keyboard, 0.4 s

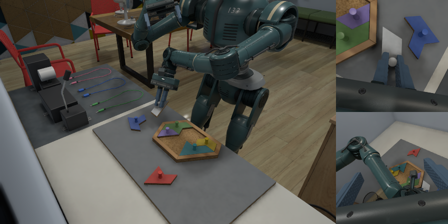R -18 244 945, 18 41 -89, -97 20 -10, 110. L -46 563 869, -27 86 -43, -85 0 53, 13. Base. Camera 653, -1 57 82, 100 2 0

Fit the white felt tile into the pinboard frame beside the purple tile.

L> d5 s27 e17 x13
